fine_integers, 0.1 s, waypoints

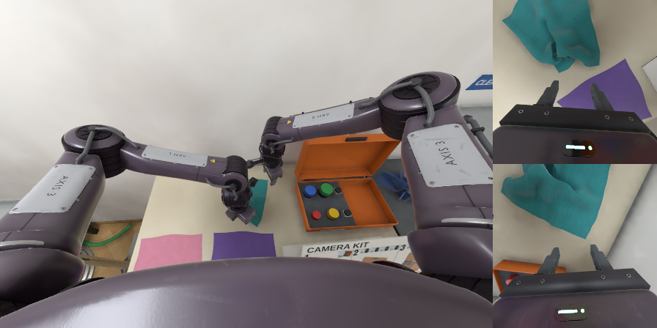R 500 -123 107, 6 -5 -100, 95 31 4, 60. L 338 10 100, 5 -2 -100, -70 -72 -2, 62. Base. Head -3 54. Camera 129 -4 731, 58 -3 -82, -5 -100 0
49973,-12330,10728,18050,24744,-143,6038,33805,1027,10037,29071,-11792,835,6228,0,0,0,-500,9487

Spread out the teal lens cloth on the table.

50192,-11941,10328,16199,25825,-149,6038,33755,29,9537,29389,-10650,1099,6228,-16,-2,-2,-329,9487
